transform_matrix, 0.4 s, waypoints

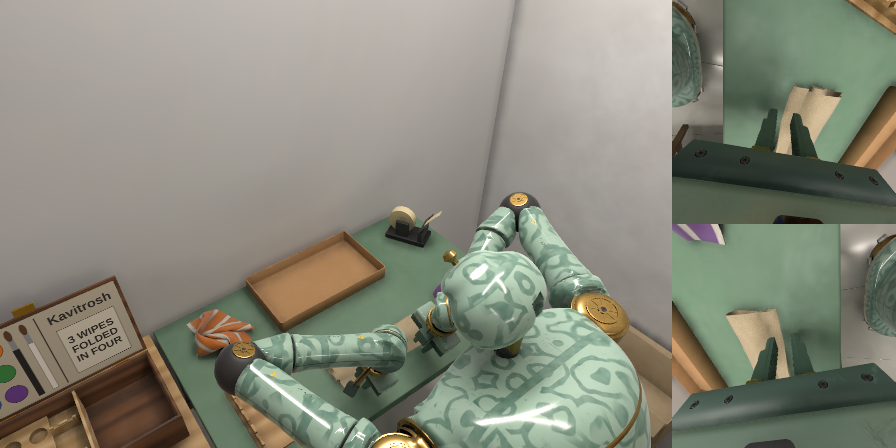R 404 -101 34, 37 0 -93, -93 0 -37, 20. L 410 74 34, 37 -1 -93, 93 0 37, 20. Base. Camera -163 510 1087, 64 -43 -64, -58 -81 -4
right matrix: -0.003 -0.928 0.373 0.404 -1.000 0.003 -0.002 -0.101 0.001 -0.373 -0.928 0.034; gripper: 0.020
left matrix: -0.002 0.927 0.374 0.410 1.000 0.004 -0.006 0.074 -0.007 0.374 -0.927 0.034; gripper: 0.020
base: 0.000 0.000 0.000

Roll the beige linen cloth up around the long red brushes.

right matrix: -0.004 -0.929 0.371 0.395 -1.000 0.003 -0.003 -0.102 0.001 -0.371 -0.929 0.054
left matrix: -0.002 0.928 0.373 0.400 1.000 0.004 -0.005 0.073 -0.006 0.373 -0.928 0.054
